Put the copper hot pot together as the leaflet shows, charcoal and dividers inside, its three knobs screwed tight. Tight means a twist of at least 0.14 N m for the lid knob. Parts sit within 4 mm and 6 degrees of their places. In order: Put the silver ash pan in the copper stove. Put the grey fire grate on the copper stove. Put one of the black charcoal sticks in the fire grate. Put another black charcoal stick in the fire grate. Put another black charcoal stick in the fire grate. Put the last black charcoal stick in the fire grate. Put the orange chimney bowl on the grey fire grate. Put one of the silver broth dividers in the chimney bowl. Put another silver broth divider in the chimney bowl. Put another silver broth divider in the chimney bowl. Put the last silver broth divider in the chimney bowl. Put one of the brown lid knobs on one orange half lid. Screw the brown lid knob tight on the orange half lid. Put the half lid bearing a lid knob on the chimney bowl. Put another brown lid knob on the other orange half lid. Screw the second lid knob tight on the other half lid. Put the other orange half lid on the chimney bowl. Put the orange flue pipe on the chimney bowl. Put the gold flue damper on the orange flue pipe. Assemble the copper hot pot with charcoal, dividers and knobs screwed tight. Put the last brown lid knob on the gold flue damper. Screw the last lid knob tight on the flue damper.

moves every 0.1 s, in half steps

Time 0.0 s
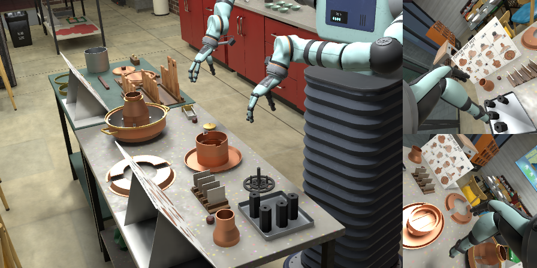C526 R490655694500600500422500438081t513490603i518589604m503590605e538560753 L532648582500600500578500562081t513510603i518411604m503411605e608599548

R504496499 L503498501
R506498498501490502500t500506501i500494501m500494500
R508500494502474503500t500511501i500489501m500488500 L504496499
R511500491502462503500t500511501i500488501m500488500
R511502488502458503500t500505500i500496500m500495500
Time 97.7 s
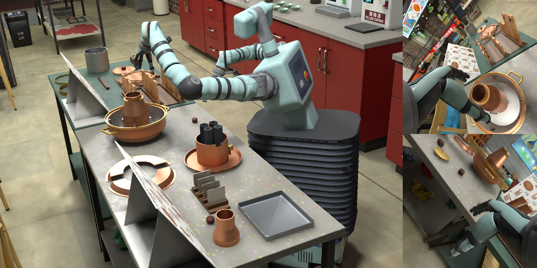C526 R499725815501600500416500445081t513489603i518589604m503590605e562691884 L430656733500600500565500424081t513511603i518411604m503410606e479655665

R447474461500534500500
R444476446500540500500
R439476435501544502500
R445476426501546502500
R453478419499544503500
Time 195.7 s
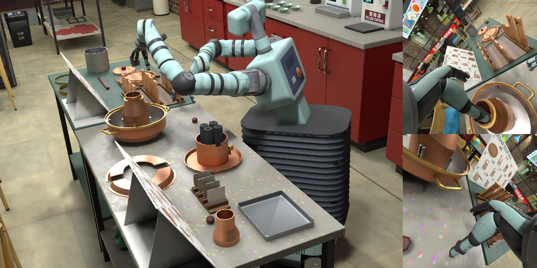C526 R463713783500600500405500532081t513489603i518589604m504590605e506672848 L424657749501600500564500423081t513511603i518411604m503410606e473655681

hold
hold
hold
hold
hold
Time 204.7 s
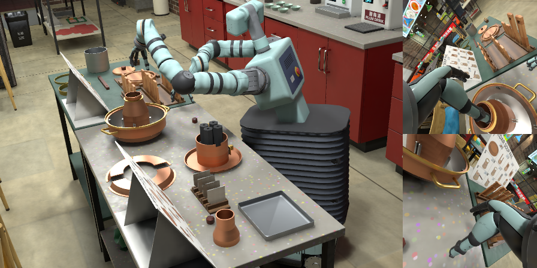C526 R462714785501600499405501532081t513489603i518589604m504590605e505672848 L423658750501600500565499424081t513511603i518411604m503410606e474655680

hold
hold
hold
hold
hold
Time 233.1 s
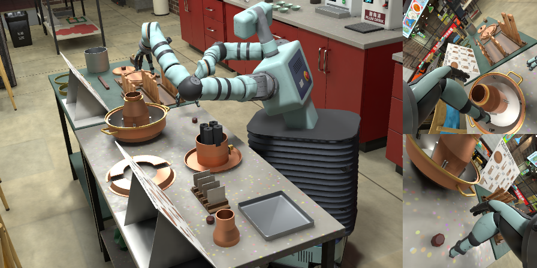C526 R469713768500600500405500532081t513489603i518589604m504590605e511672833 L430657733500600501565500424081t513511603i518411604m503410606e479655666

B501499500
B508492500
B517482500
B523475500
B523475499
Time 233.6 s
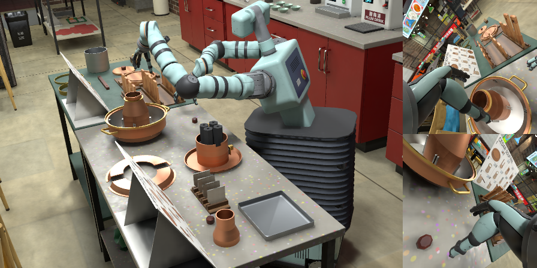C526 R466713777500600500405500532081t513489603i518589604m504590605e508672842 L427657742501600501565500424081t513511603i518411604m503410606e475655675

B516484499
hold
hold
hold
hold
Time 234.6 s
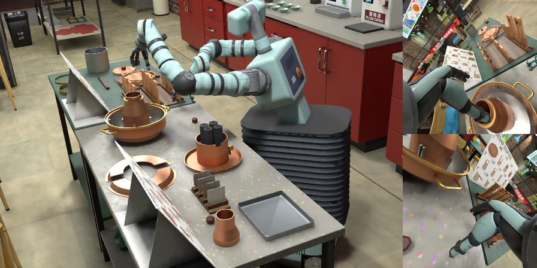C526 R463713783500600500405500532081t513489603i518589604m504590605e506672847 L425657748501600501564500424081t513511603i518411604m503410606e474655680

hold
hold
hold
hold
hold
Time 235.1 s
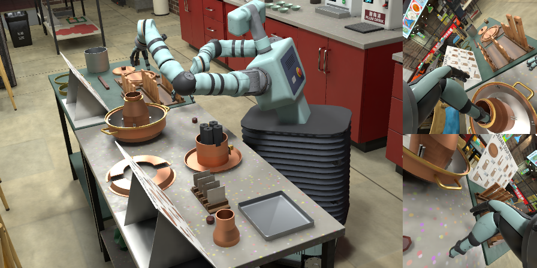C526 R463713783500600500405500532081t513489603i518589604m504590605e506672847 L425657748501600501564500424081t513511603i518411604m503410606e473655680

hold
hold
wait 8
B498502500
B491510500
B481520500
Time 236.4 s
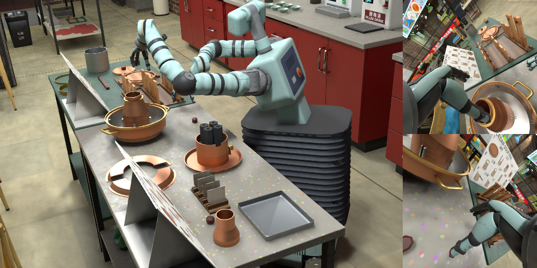C526 R464713782500600499405500532081t513489603i518589604m504590605e507672845 L425657747501600500565500424081t513511603i518411604m503410606e474655677

B476525500
B478523500
B486514500
hold
hold
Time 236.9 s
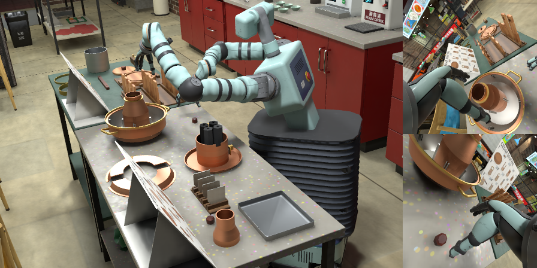C526 R470713767500600501405500532081t513489603i518589604m504590605e512672833 L431657731500600501565501424081t513511603i518411604m503410606e479655666

hold
hold
hold
hold
hold
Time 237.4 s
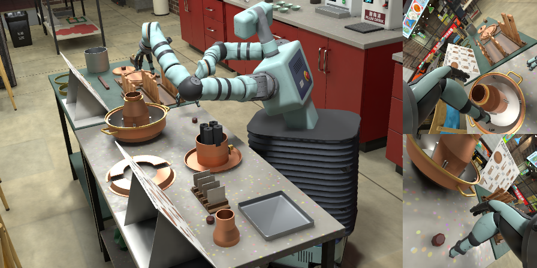C526 R469713768500600500405500532081t513489603i518589604m504590605e511672833 L430657733500600501565500424081t513511603i518411604m503410606e479655666

hold
hold
hold
hold
hold
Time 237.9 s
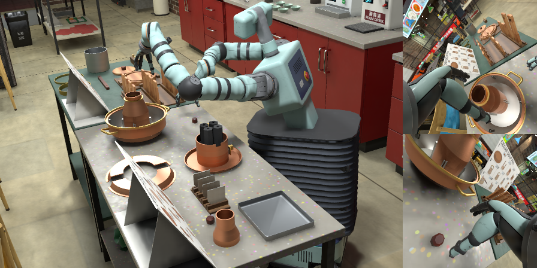C526 R469713768500600500405500532081t513489603i518589604m504590605e511672833 L430657734501600501564500424081t513511603i518411604m503410606e479655666

B501499500
B507492500
B517482500
B524476500
B523477500
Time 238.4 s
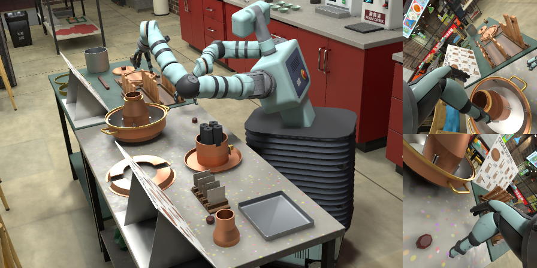C526 R467713774500600500405500532081t513489603i518589604m504590605e508672842 L428657739500600501565501424081t513511603i518411604m503410606e475655675

B515484500
hold
hold
hold
hold
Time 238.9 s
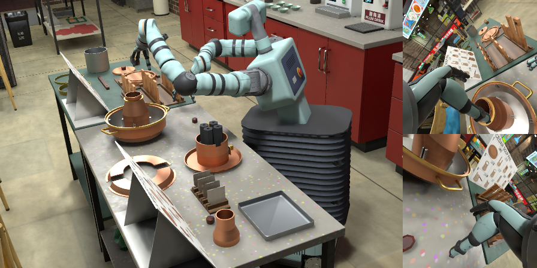C526 R464712781500600500405500532081t513489603i518589604m504590605e506671847 L426657746500600501565501424081t513511603i518411604m503410606e474655679

hold
hold
hold
hold
hold
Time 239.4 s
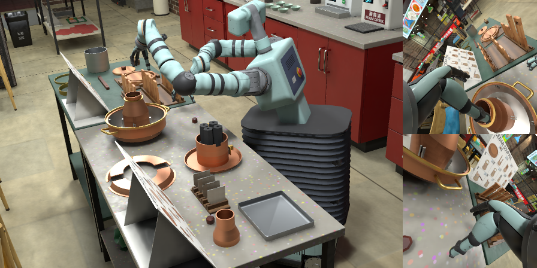C526 R464713782500600500405500532081t513489603i518589604m504590605e506672847 L425657747500600501564500424081t513511603i518411604m503410606e474655680

hold
hold
hold
hold
hold
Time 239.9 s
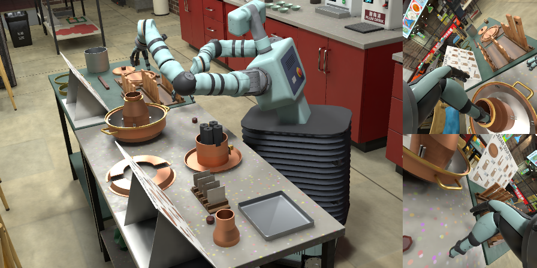C526 R464713782500600500405500532081t513489603i518589604m504590605e506672847 L425657747501600501564500424081t513511603i518411604m503410606e474655680

hold
hold
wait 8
B494506500
B484515500
B476522499
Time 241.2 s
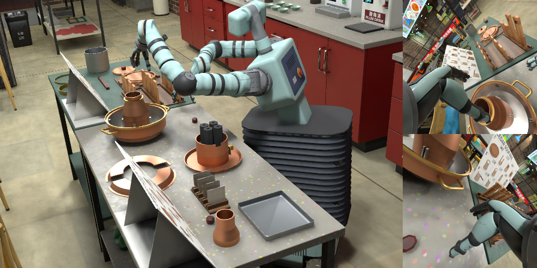C526 R465714780500600499405501532081t513489603i518589604m504590605e508672843 L426658745501600500564499424081t513511603i518411604m503410606e476655675

B476522499
B484515500
hold
hold
hold
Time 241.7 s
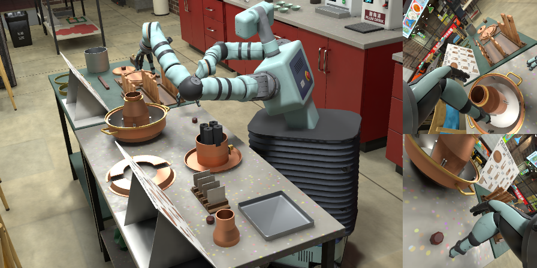C526 R469714770500600500405500532081t513489603i518589604m504590605e512672835 L430658735501600500564500423081t513511603i518411604m503410606e479655668

hold
hold
hold
hold
hold
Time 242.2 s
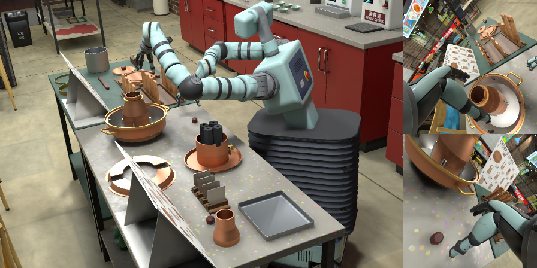C526 R470713769500600500405500532081t513489603i518589604m504590605e512672834 L431657734500600501564500424081t513511603i518411604m503410606e479655667

hold
hold
hold
hold
hold
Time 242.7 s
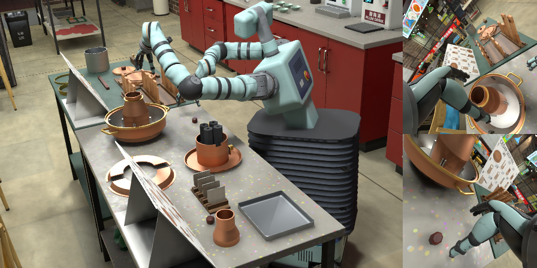C526 R469713770500600500405500532081t513489603i518589604m504590605e512672834 L431657735500600501564500423081t513511603i518411604m503410606e479655667

hold
B506494500
B516484501
B524477502
B525476502
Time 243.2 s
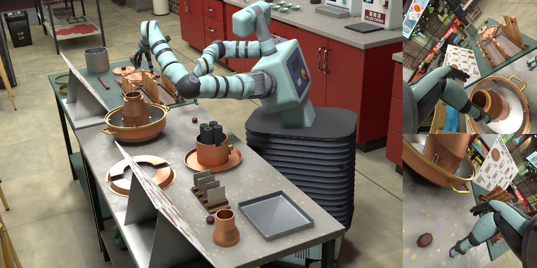C526 R466713777500600500405500532081t513489603i518589604m504590605e508672843 L428657742500600501565500424081t513511603i518411604m503410606e476655675

B518482501
hold
hold
hold
hold
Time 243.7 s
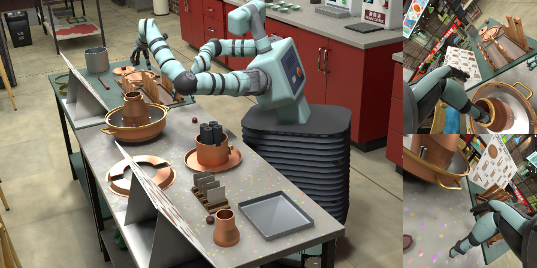C526 R464712782500600500405499532081t513489603i518589604m504590605e506671848 L426657747500600501565501424081t513511603i518411604m503410606e474655680

hold
hold
hold
hold
hold
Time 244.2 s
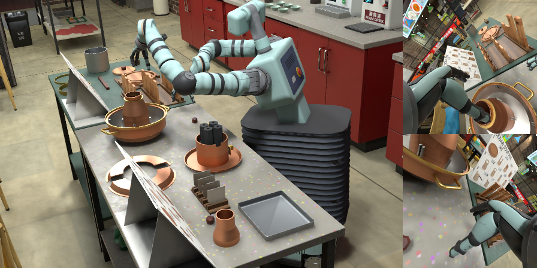C526 R464713783500600500405500532081t513489603i518589604m504590605e506672848 L425657748500600501565500424081t513511603i518411604m503410606e474655680

hold
hold
hold
hold
hold
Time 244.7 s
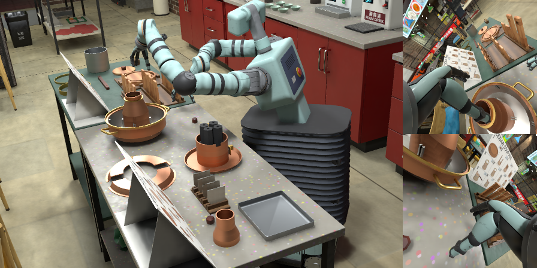C526 R463713783500600500405500532081t513489603i518589604m504590605e506672848 L425657748501600501565500424081t513511603i518411604m503410606e474655680

hold
hold
hold
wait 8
B495505499
B484515499
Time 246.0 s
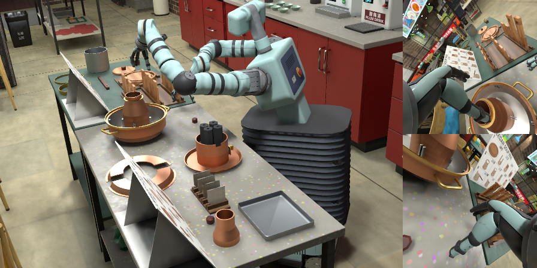C526 R464714782500600499405501532081t513489603i518589604m504590605e506672847 L425658747501600500565499424081t513511603i518411604m503410606e474655679

B476523498
B473525497
B478520498
B489510499
hold
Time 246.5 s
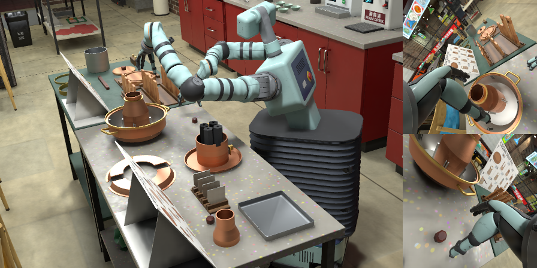C526 R471712767500600501405499533081t513489603i518589604m504590605e513672834 L433657732500600501564501423081t513511603i518411604m503410606e480655667

hold
hold
hold
hold
L504496499
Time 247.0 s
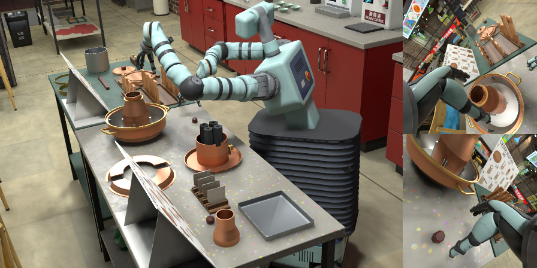C526 R471713768500600500405500533081t513489603i518589604m504590605e513671833 L432657734500600501564500423081t513511603i518411604m503410606e480655666

hold
hold
hold
hold
hold
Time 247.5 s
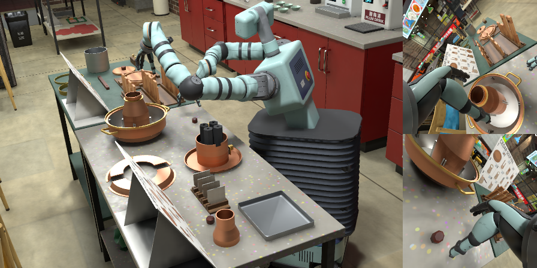C526 R470713769500600500405500533081t513489603i518589604m504590605e513672834 L432657734501600501564500423081t513511603i518411604m503410606e480655667

hold
B501499500
B507494501
B517485503
B525478504
